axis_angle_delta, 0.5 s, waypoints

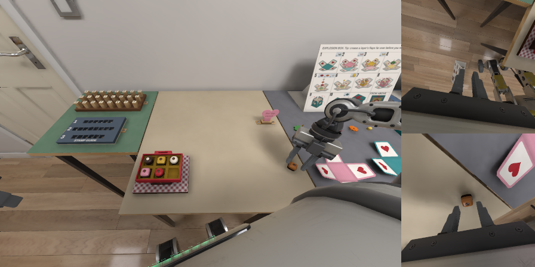R 206 -420 837, -17 26 -95, -83 -55 0, 39. L 321 339 956, 0 0 -100, -33 -94 0, 18. Base. Head -20 50. Camera 112 -26 1266, 60 -22 -77, -34 -94 0

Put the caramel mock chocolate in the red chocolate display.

right position: 0.0 0.1 -0.8; rotation: -0.14 -0.10 0.98 0.2; gripper: 2.3
left position: 0.0 0.0 0.0; rotation: -0.08 0.76 0.65 0.1
base: 0.0 0.0 0.0
head: 0.2 0.0
